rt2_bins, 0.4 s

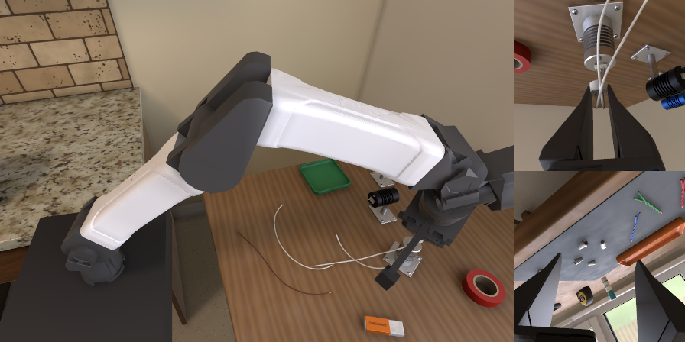R 300 -302 81, 71 11 -70, 36 79 50, 75. L 609 236 92, 50 37 -78, -59 80 0, 16. Camera 264 -5 544, 14 70 -70, 98 -19 1

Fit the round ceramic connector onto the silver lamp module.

0 128 128 128 128 128 128 0 128 129 127 130 129 129 217
